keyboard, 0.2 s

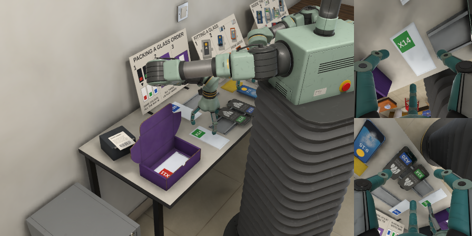R 347 959 1543, 0 100 0, -33 0 -94, 99, tips 0 -58 146, 50 29 146, -50 29 147. L 136 1053 1377, 0 100 0, 63 0 78, 112, tips 0 64 147, 55 -32 147, -55 -32 147. Base. Camera 1134, 0 60 80, 100 0 0

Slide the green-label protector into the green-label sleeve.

R> a15 f42 s12 q4 L> a7 f9 w4
